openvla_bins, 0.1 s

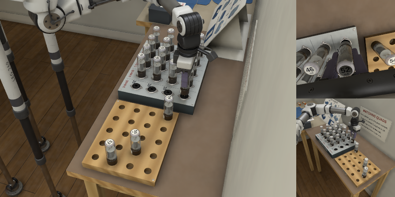R 131 -63 1137, 2 72 69, -29 66 -69, 29. Base. Camera 861, -1 -72 -69

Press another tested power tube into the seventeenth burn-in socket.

128 130 130 128 128 128 50 128 128 128
